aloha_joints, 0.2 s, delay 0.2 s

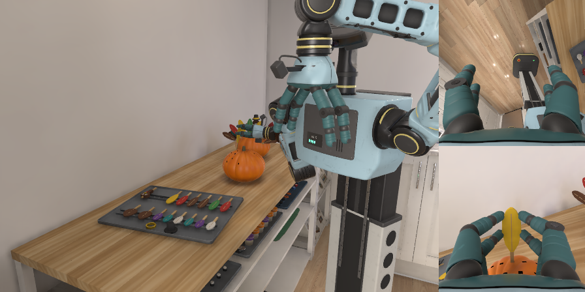R joints -21 -2 119 102 96 -57 47, -62 -706 233, 50 -87 -2, -81 -45 -37, 20, tips 19 -19 130, 19 17 130, -19 21 131, -19 -22 131. L joints 150 39 -127 85 -48 102 -55, 449 239 457, 0 0 -100, 0 -100 0, 112, tips 19 66 131, 19 -66 131, -19 -66 131, -19 66 131. Torso joints 760. Base. Camera 907 668 587, -51 -82 -25, -85 53 -1
[2.625, 0.685, -2.209, 1.485, -0.832, 1.778, -0.954, 1.00, 0.019, 0.066, 0.131, 0.019, -0.066, 0.131, -0.019, -0.066, 0.131, -0.019, 0.066, 0.131, -0.375, -0.044, 2.083, 1.787, 1.675, -0.986, 0.813, 0.18, 0.019, -0.019, 0.130, 0.019, 0.017, 0.130, -0.019, 0.021, 0.131, -0.019, -0.022, 0.131, 0.760, 0.000, 0.000, 0.000]

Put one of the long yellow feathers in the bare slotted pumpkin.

[2.625, 0.685, -2.209, 1.485, -0.832, 1.778, -0.954, 1.00, 0.019, 0.066, 0.131, 0.019, -0.066, 0.131, -0.019, -0.066, 0.131, -0.019, 0.066, 0.131, -0.350, -0.059, 2.075, 1.784, 1.677, -0.983, 0.779, 0.04, 0.019, -0.008, 0.127, 0.020, 0.000, 0.123, -0.018, -0.004, 0.119, -0.018, 0.005, 0.120, 0.760, 0.000, 0.000, 0.000]
